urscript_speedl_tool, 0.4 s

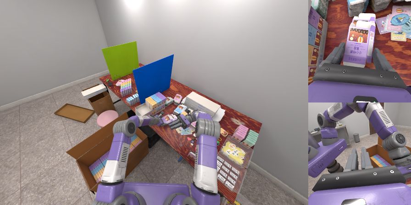R 124 634 402, -91 11 -39, -40 0 92, 14. L 93 834 599, 55 69 47, 47 21 -86, 80. Camera 895, 0 70 72, 100 0 0

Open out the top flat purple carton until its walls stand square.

speedl(in_tool([0.000, 0.000, 0.000, 0.00, 0.00, 0.00]), a=5) # right
rq_move(217) # right
speedl(in_tool([0.004, 0.000, -0.005, 0.09, 0.00, 0.09]), a=5) # left
rq_move(40) # left
